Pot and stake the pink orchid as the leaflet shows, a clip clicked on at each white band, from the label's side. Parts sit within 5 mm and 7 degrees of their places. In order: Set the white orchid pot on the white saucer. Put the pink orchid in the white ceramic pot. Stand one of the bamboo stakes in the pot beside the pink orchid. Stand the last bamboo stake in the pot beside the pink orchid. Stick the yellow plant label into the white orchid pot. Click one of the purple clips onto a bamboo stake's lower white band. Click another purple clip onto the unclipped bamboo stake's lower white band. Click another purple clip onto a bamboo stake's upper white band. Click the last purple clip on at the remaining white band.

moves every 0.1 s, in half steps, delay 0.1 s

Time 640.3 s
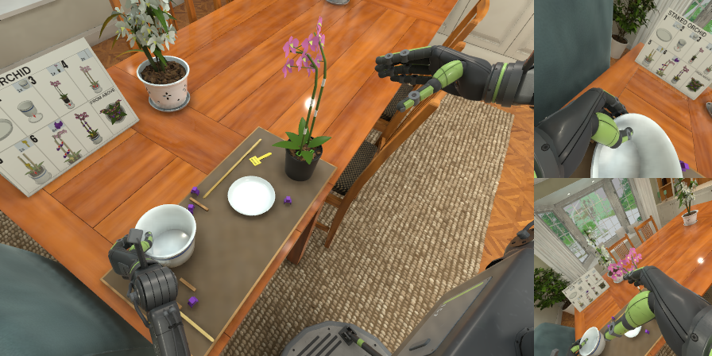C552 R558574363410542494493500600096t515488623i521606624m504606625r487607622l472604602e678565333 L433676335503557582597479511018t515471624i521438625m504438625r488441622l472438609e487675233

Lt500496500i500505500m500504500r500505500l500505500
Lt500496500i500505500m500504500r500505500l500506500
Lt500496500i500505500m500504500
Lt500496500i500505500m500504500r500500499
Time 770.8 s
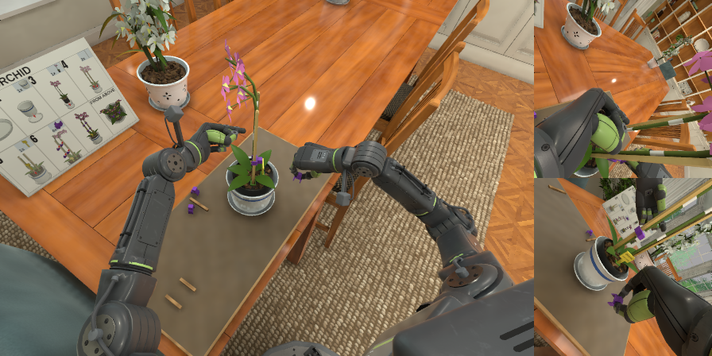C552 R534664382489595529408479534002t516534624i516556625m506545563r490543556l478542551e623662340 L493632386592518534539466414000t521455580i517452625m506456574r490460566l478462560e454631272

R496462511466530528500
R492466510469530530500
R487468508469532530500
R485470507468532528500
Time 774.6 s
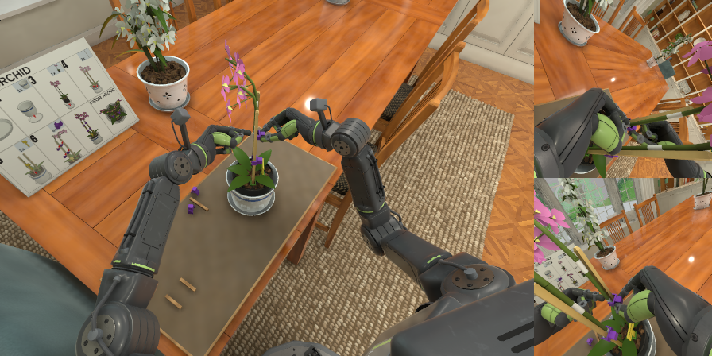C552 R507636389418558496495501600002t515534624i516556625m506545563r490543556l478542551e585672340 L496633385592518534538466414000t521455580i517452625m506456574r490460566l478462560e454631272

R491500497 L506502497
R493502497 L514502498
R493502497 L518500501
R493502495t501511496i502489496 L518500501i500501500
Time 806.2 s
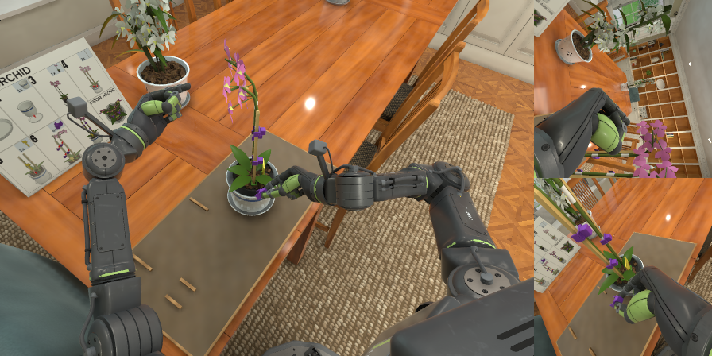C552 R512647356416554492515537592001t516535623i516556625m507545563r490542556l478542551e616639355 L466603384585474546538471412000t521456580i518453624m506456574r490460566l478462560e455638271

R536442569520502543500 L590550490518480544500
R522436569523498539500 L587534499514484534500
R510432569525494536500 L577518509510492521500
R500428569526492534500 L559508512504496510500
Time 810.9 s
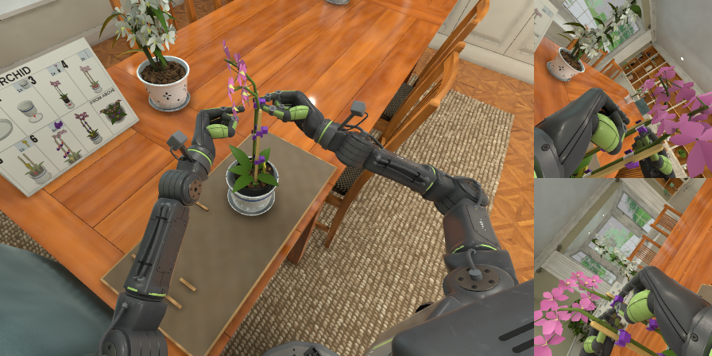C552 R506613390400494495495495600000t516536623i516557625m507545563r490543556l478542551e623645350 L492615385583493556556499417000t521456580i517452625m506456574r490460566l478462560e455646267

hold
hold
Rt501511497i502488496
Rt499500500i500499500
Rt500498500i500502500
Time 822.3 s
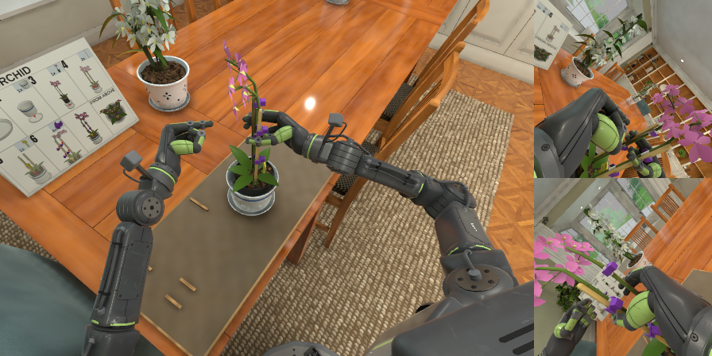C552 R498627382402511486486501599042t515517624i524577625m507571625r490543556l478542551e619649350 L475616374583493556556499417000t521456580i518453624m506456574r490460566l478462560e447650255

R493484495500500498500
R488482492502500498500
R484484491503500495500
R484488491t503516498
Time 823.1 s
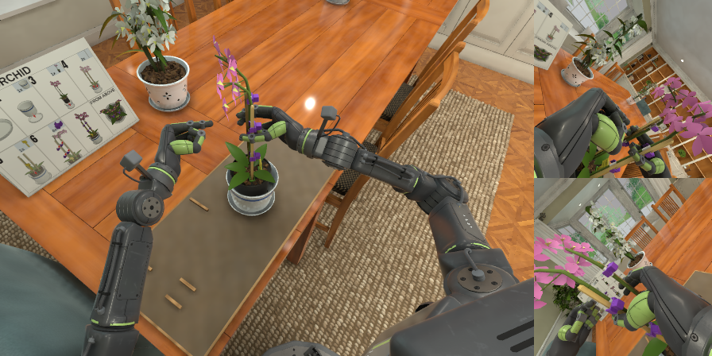C552 R495624382402515486486501599042t513518624i523577625m506571625r490543556l478542551e614647352 L475616374583493556556499417000t521456580i518453624m506456574r490460566l478462560e447650255

hold
hold
Rt504516498
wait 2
R505500495
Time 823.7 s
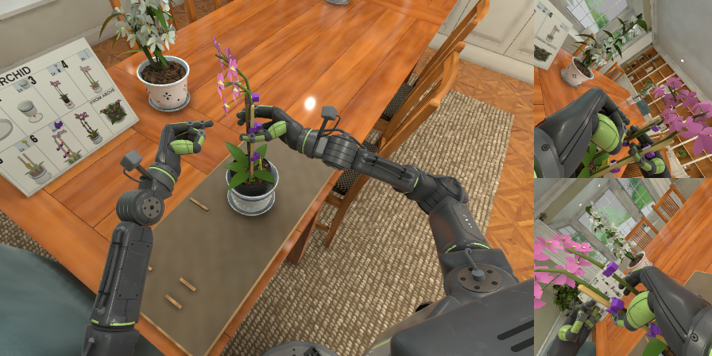C552 R495623382402515486486501599042t514518624i523577625m506571625r490543556l478542551e614647352 L475616374583493556556499417000t521456580i518453624m506456574r490460566l478462560e447650255

R507504493
R505506495t504516498
R501508496
R502506498e501486506
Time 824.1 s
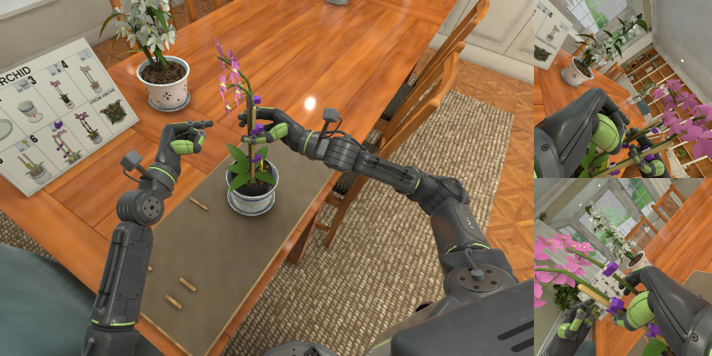C552 R496625381402515486486501599042t514517624i523577625m506571625r490543556l478542551e615648352 L475616374583493556556499417000t521456580i518453624m506456574r490460566l478462560e447650255

R499506496
R502504498
R499506496
R501506496
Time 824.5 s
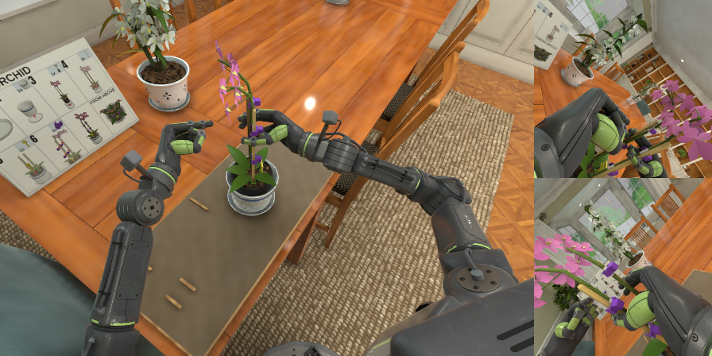C552 R496626381402515486486501599042t514517624i523577625m506571625r490543556l478542551e616648352 L475616374583493556556499417000t521456580i518453624m506456574r490460566l478462560e447650255

R499506496
R499506496
R499508496i499490499
R501508496
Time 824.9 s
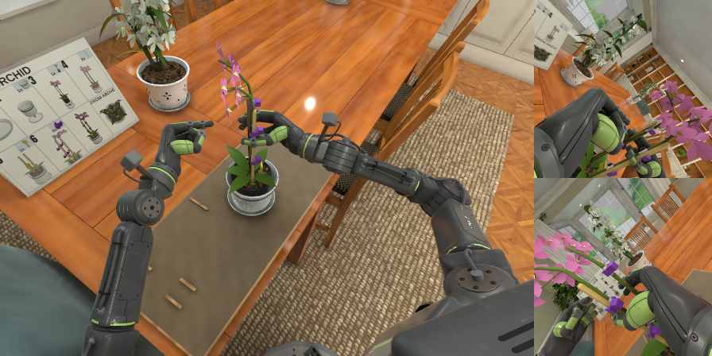C552 R496627381402514486486501599042t515517624i524577625m507571625r490543556l478542551e616648352 L475616374583493556556499417000t521456580i518453624m506456574r490460566l478462560e447650255

R503508495500500500500
R498504498
hold
hold
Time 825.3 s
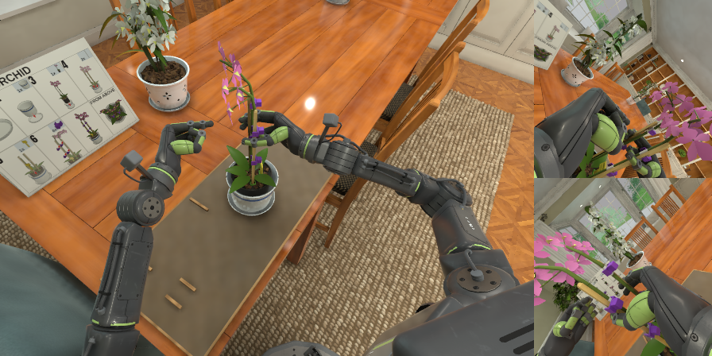C552 R496627381402514486486500599042t516517624i524577625m507571625r490543556l478542551e616648351 L476616374583493556556499417000t521456580i518453624m506456574r490460566l478462560e447650255

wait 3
R499506496t501517498
R501506496500500500500
hold
hold
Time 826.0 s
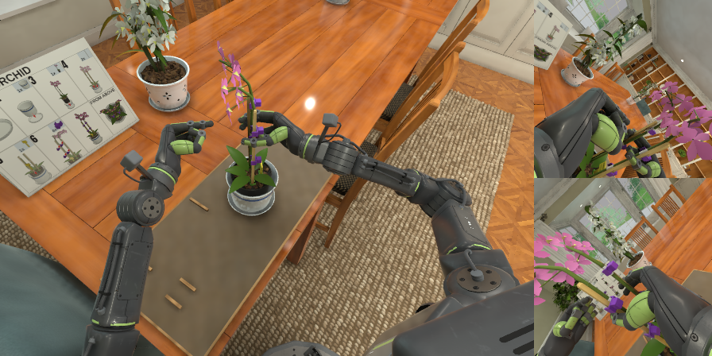C552 R496627381402514486486500599042t516517624i524577625m507571625r490543556l478542551e616649351 L475616374583493556556499417000t521456580i518453624m506456574r490460566l478462560e447650255

R499506496t500516497
hold
hold
hold
hold
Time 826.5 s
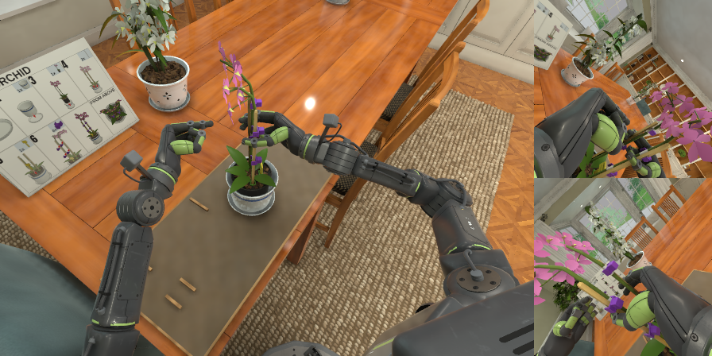C552 R496627381402514486486500599041t516518623i524577625m507571625r490543556l478542551e617649351 L475616374583493556556499417000t521456580i518453624m506456574r490460566l478462560e447650255

hold
R499498496t499515498
R499492496
R502492500t500515498
R504492501
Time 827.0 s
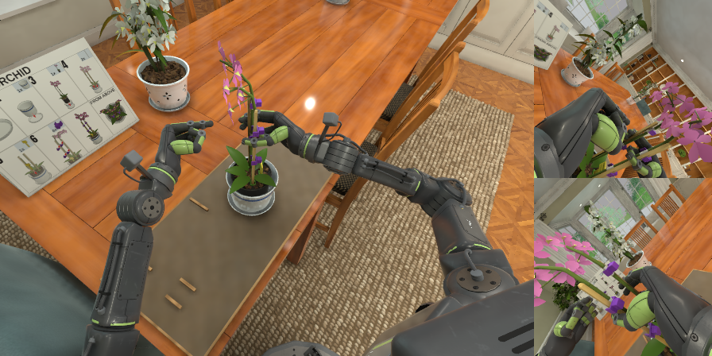C552 R496627381402514486486501599041t514518623i523577625m506571625r490543556l478542551e616648351 L475616374583493556556499417000t521456580i518453624m506456574r490460566l478462560e447650255

R504492501t502515498i500490499
R504492497
Rt503515498
hold
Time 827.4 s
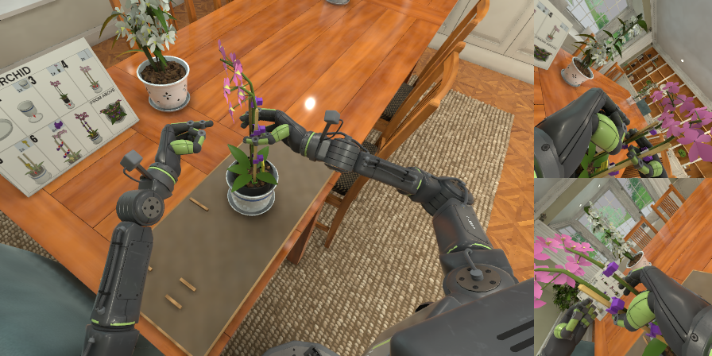C552 R497626382402514486486501599041t513518623i523577625m506571625r490543556l478542551e617647351 L475616374583493556556499417000t521456580i518453624m506456574r490460566l478462560e447650255

Rt504516498
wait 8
Rt504516498i499490499
hold
R499496496
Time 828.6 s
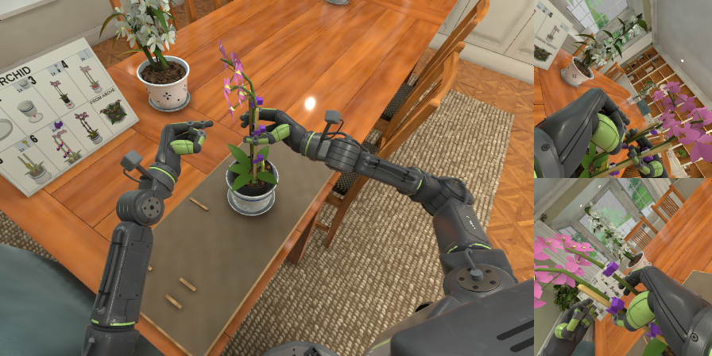C552 R497626382402514486486500599041t514518623i523577625m506571625r490543556l478542551e617647351 L475616374583493556556499417000t521456580i518453624m506456574r490460566l478462560e447650255

R499494494
R499494492
R499500492
R499504494
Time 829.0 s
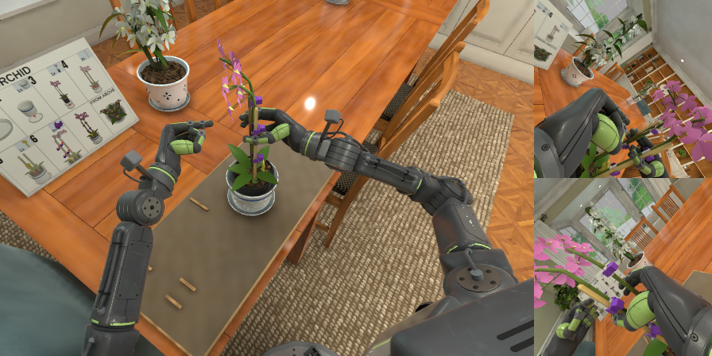C552 R497625381402514486486500599041t514518623i523577625m506571625r490543556l478542551e617647352 L475616374583493556556499417000t521456580i518453624m506456574r490460566l478462560e447650255

R501506496
R502504498
R502506498
R499506496
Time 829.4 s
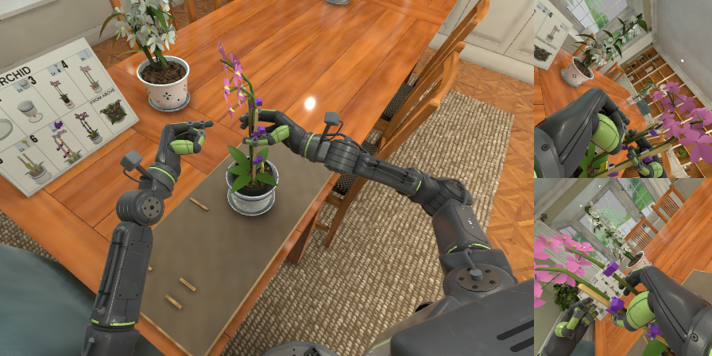C552 R497626381402514486486500599041t515518623i523577625m506571625r490543556l478542551e617648351 L475616374583493556556499417000t521456580i518453624m506456574r490460566l478462560e447650255

R499506496
R499508496
R500510498
R500510498
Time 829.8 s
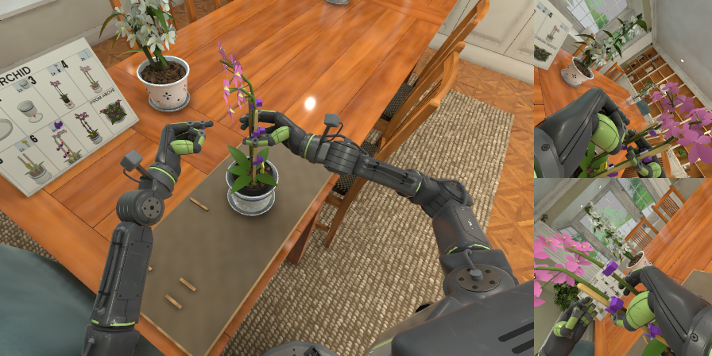C552 R497627381402514486486500599041t516518623i523577625m507571625r490543556l478542551e617649351 L475616374583493556556499417000t521456580i518453624m506456574r490460566l478462560e447650255

R499502496500500500500t501516498
R497502494
hold
hold
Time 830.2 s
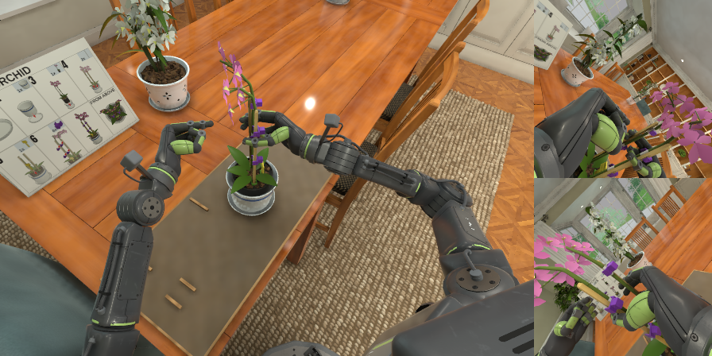C552 R497627381402513486486499599041t516518623i524577625m507571625r490543556l478542551e617649351 L475616374583493556556499417000t521456580i518453624m506456574r490460566l478462560e447650255

hold
hold
R499506496
R500506498
hold
R500506498498500500500t500515498
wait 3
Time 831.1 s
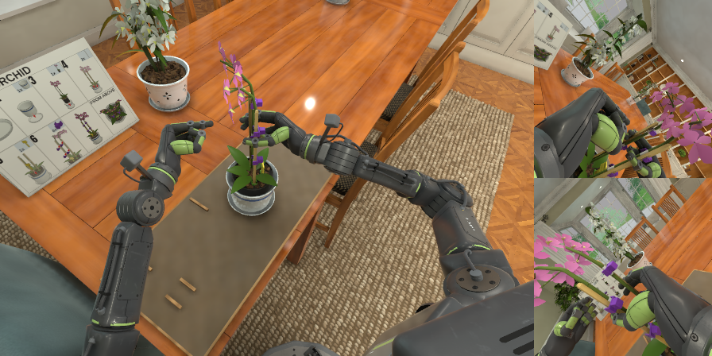C552 R497627381402513486486500599041t516518623i524577625m507571625r490543556l478542551e617649351 L475616374583493556556499417000t521456580i518453624m506456574r490460566l478462560e447650255

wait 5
R499502496500500500500
hold
hold
hold
hold
R499502496
hold
Rt500515498
Rt500511499i500493499m499494499
R500504498t500503500i500498500m500498500
R500506498t500499500i500501500m500501500
Rt500497500i500503500m500503500
Rt500495500i500505500m500506499
R497504496t500481500i499515500m500520500r500499502l500500503
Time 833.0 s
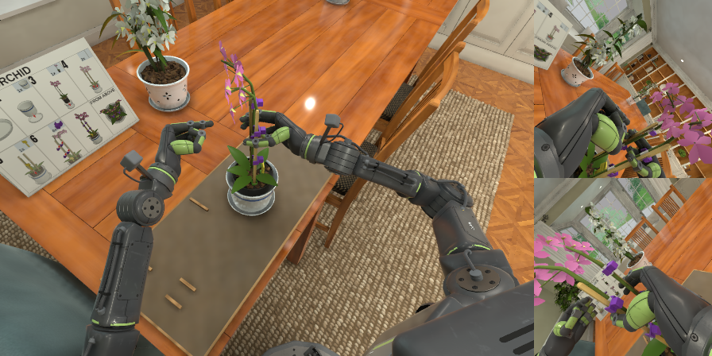C552 R497627381402513486486500599046t516515624i524580625m507573625r490543556l478542551e617649351 L476616374583493556556499417000t521456580i518453624m506456574r490460566l478462560e447650255

Rt500481501i499520500m500526499r500497508l501498505
Rt500487501i499515500m500518500r500498507l500499503
Rt500496500i500504500m500507500r500499510l501498505
Rr500500509
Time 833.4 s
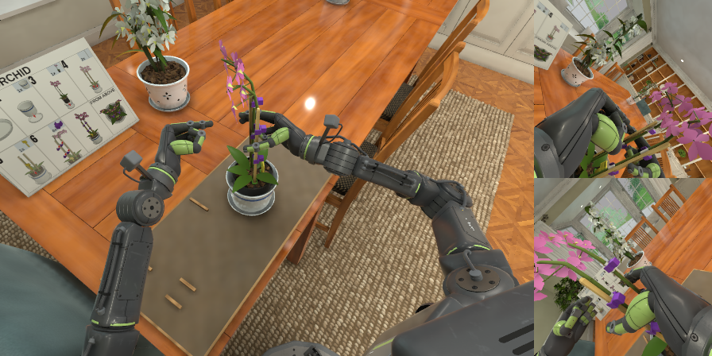C552 R497627381402513486486500599087t515497625i523600625m507598625r490540561l478540555e617649351 L475616374583493556556499417000t521456580i518453624m506456574r490460566l478462560e447650255

Ri501497500
Rr499501505l500500502
R504502499r499500504
R514502500500500500500i500498500r500500503
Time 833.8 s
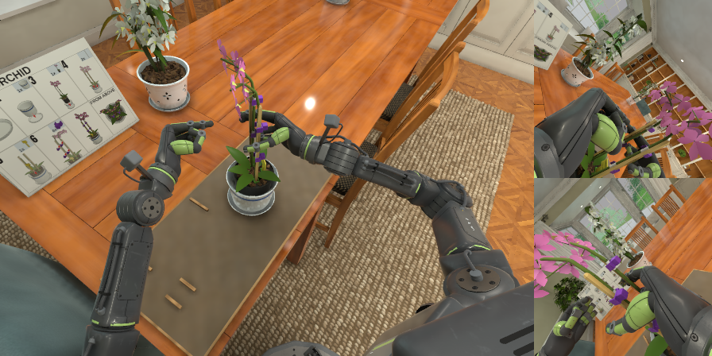C552 R497627381402513486486500599087t515497624i524598625m507598626r490540569l479539559e617649351 L475616374583493556556499417000t521456580i518453624m506456574r490460566l478462560e447650255

R529498503500500500500
R548496506
R564492507r500501497
R573492511i500501500r500500495
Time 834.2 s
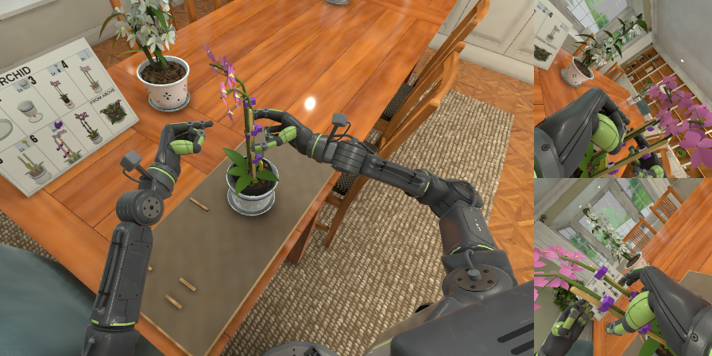C552 R504626382402514487486500599086t515497624i524596625m507598626r490539572l479539560e627644348 L475616374583493556556499417000t521456580i518453624m506456574r490460566l478462560e447650255

R572494518r500500495
R569498524r500500498
R562500528r500500499
R544500521r500501499
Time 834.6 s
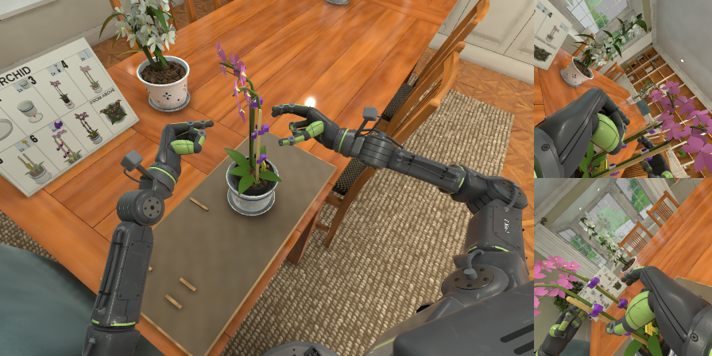C552 R518625387402513487486500599086t515497624i524597625m507598626r490540567l479539560e639635344 L476616374583493556556499417000t521456580i518453624m506456574r490460566l478462560e447650255

R526500512
R511502502500500498500
R504502497
hold
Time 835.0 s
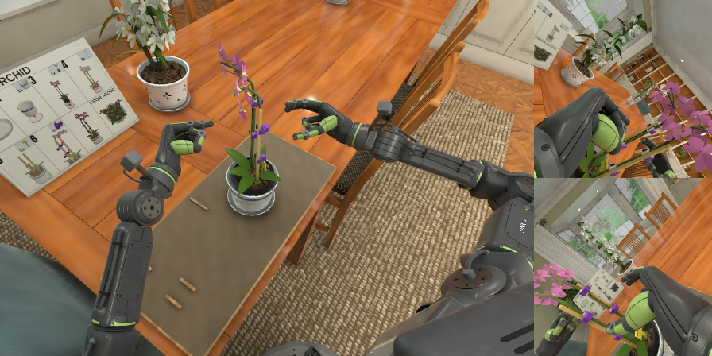C552 R525624391402513487486500599086t515497624i524598625m507598626r490540566l478539560e643628341 L475616374583493556556499417000t521456580i518453624m506456574r490460566l478462560e447650255

hold
hold
hold
hold
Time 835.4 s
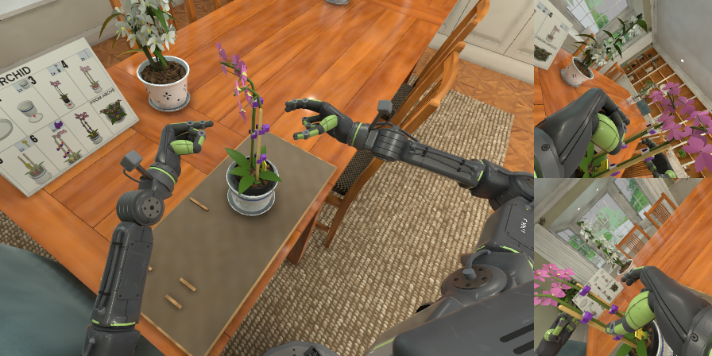C552 R525624391402514487487501599086t515497624i524598625m507598626r490540566l478539560e644628341 L475616374583493556556499417000t521456580i518453624m506456574r490460566l478462560e447650255

R501504492
hold
hold
hold
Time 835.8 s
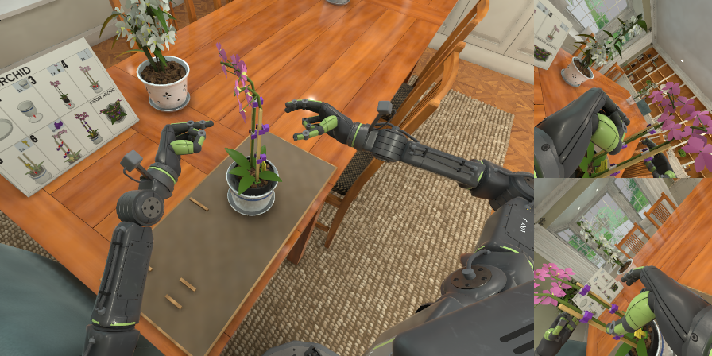C552 R525625390402514487487501599086t515497624i524598625m507598626r490540566l478539560e644628341 L475616374583493556556499417000t521456580i518453624m506456574r490460566l478462560e447650255

hold
R482504489500494502500
R460504483500486502500
R446504479498482502500
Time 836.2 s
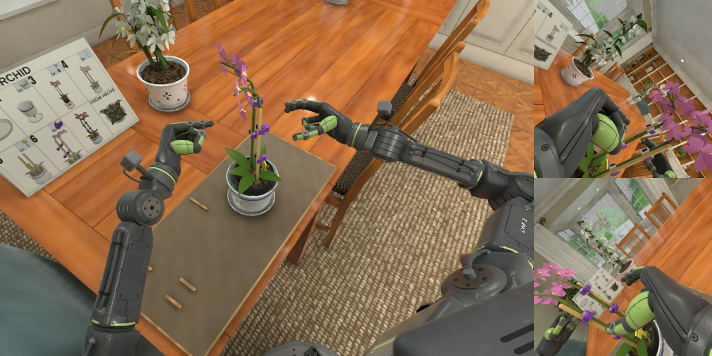C552 R524625390402513485485501599086t515497624i524598625m507598626r490541566l478539560e643629342 L476616374583493556556499417000t521456580i518453624m506456574r490460566l478462560e447650255

R439502478500480502500
R437504477500484502500e449504533
R437504475500488502500e448512529
R445504477e451520523
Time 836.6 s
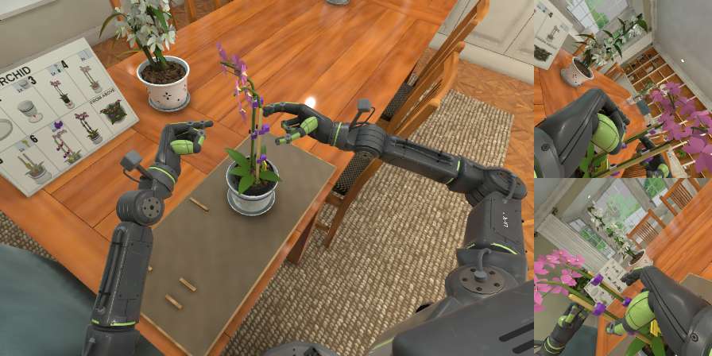C552 R511625386405511472472501596086t515497624i524598625m507598626r490541566l478539560e633632348 L475616374583493556556499417000t521456580i518453624m506456574r490460566l478462560e447650255

R456504481500498500500e456528516
R465506486e465528510
R471504487e469518509
R482502491
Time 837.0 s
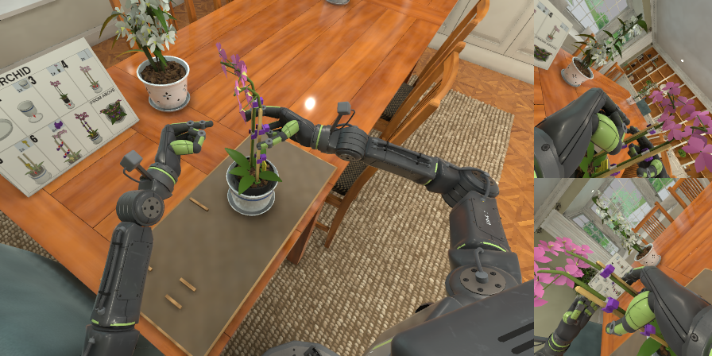C552 R501626383406511469469501595086t515497624i524598625m507598626r490541566l478539560e624639352 L475616374583493556556499417000t521456580i518453624m506456574r490460566l478462560e447650255

hold
hold
hold
hold
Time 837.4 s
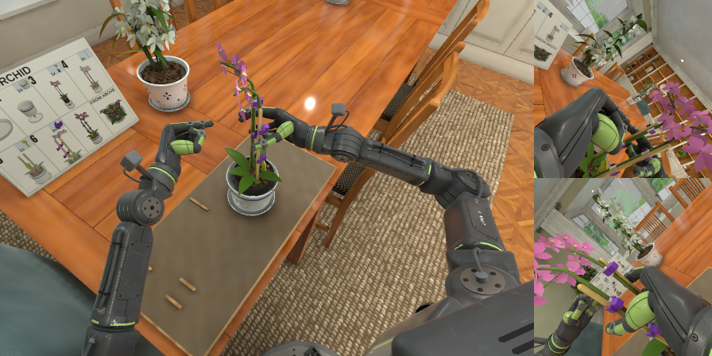C552 R499626382405511469469501595086t515497624i524598625m507598626r490541566l478539560e622640352 L475616374583493556556499417000t521456580i518453624m506456574r490460566l478462560e447650255

Rr500499500
R500502498
hold
hold
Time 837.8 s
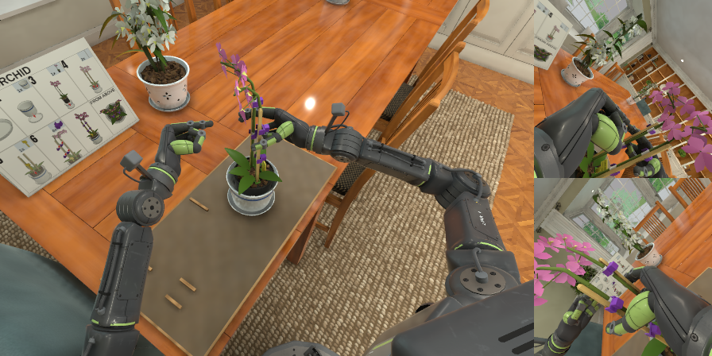C552 R499626382405511469469501595086t515497624i524598625m507598626r490540566l478539560e622640352 L475616374583493556556499417000t521456580i518453624m506456574r490460566l478462560e447650255

hold
Rt500505500i500494500m500496500r500501500
hold
Rt500505500i500494500m500496500
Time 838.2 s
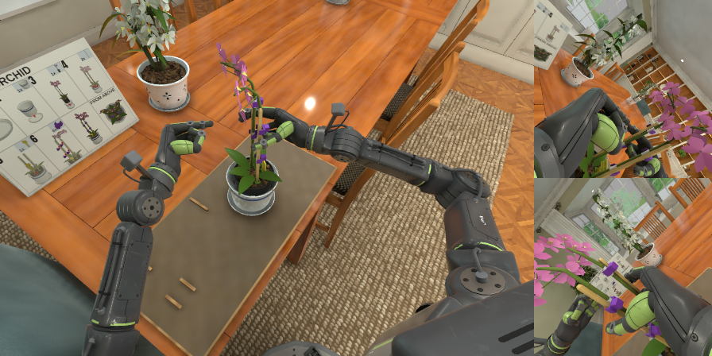C552 R499626382405511469469501595084t515498624i524596625m507597626r490540566l478539560e622640352 L475616374583493556556499417000t521456580i518453624m506456574r490460566l478462560e447650255

Rt499505500i500494500m500495500
Rt499505500i500494500
Rt500505500i500494500m500495500
Rt500504500i500494500m500495500
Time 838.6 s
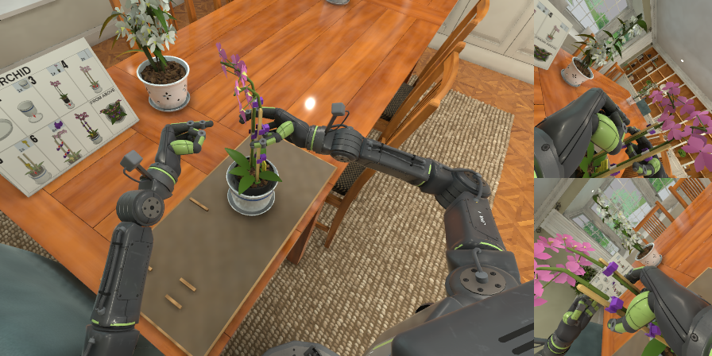C552 R499626382405511469469501595070t515505624i524588625m507591626r490540566l478539560e622640352 L475616374583493556556499417000t521456580i518453624m506456574r490460566l478462560e447650255

Rt500504500i500494500m500495500
Rt500504500i500495500m500495500
Rt500504500i500495500m500495500
Rt500504500i500500501m500495500
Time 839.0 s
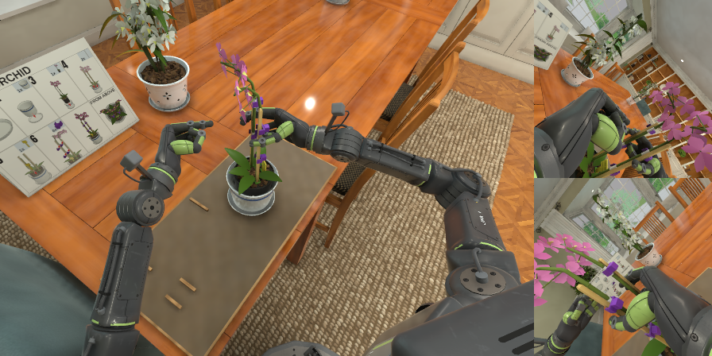C552 R499626382405511469469501595058t515510624i524580625m507584626r490540566l478539560e622640352 L475616374583493556556499417000t521456580i518453624m506456574r490460566l478462560e447650255

Rt500504500i500501500m500495500
Rt500504500m500495500
Rt500504500m500494500
Rt500499500m500494500
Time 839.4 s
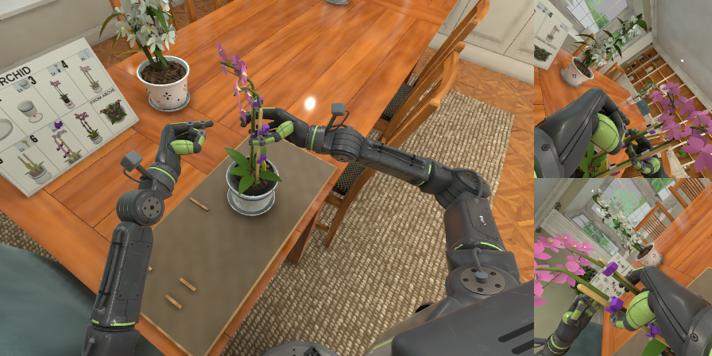C552 R499626382405511469469501595052t515514624i524581625m507579626r490540566l478539560e622640352 L475616374583493556556499417000t521456580i518453624m506456574r490460566l478462560e447650255

Rm500494500
Rm500494500
Rm500494500
Rt500503500i500499500m500499499
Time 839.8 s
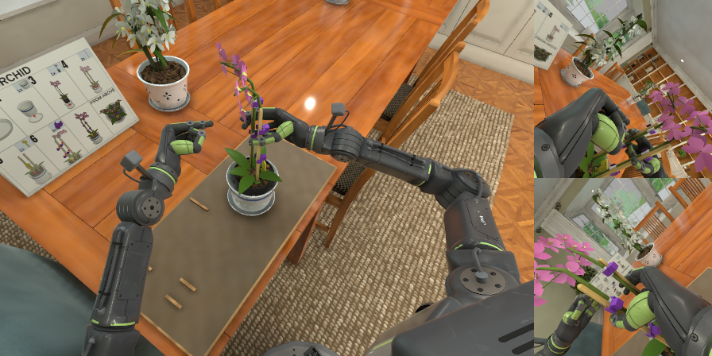C552 R499626382405511469469501595049t515513624i524581625m507572626r490540566l478539560e622640352 L475616374583493556556499417000t521456580i518453624m506456574r490460566l478462560e447650255

Rt500509499i499496500m500497498r500500499l500500499
Rt501515498i499493499m499494497r500500497l501500497
Rt501518497i499491499m499491497
Rr500500497l501501497
